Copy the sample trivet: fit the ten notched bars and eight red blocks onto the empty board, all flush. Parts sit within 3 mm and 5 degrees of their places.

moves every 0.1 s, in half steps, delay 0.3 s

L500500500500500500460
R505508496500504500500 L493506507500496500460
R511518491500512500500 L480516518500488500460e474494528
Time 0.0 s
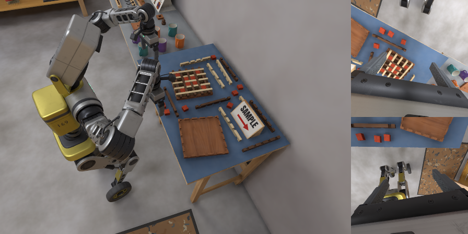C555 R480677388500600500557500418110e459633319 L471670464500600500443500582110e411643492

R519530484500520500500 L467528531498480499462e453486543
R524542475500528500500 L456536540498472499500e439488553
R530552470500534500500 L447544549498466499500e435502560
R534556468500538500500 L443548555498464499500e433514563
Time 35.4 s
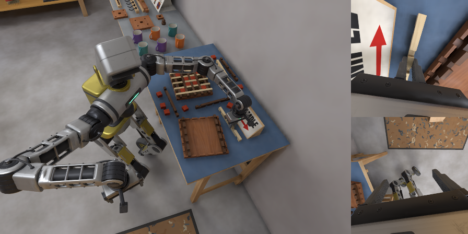C555 R458700301500600500414500449110e385647301 L585741402500600500407500463013e544682461

L465466476499466504500e500478493
L465478473498464506500
L465486473497464505500
L464490475496464502500
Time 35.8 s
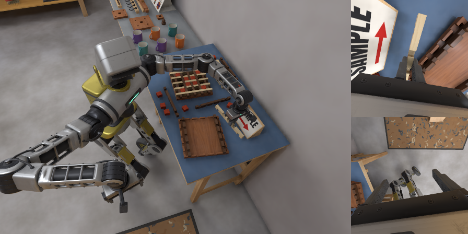C555 R457700301500600500414500449110e385647301 L581730399499600499414498449013e544677461

L464492475496464502500
L466496475497462505500
L466500475497462505500
L465502473495464504500
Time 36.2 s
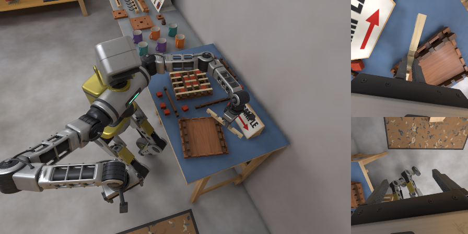C555 R458700301500600500414500449110e385647301 L573726394497600496430495428013e544676461

L465502473494464501500
L466502475496464502500
L466504475496464502500
L466506475493464503500
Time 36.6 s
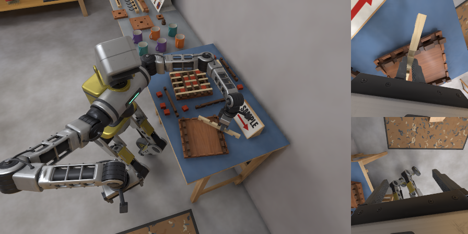C555 R457700301500600500414500449110e385647301 L566726388495600492453491412013e544676460

L466506475494464501500
L468506476494464501500
L469508474496466499500
L473512479497472501500
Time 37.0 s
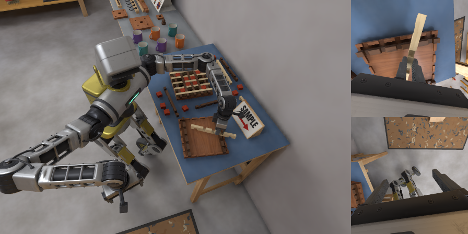C555 R457700301500600500414500449110e385647301 L558727382497599487481486403013e544677460

L478512483497478501500
L486516488497482501500
L488518492497488501500
hold
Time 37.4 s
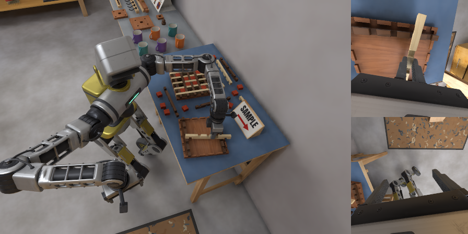C555 R457700301500600500414500449110e385647301 L552729378501599484502484401013e544677458

L498504499500498500500
hold
hold
hold
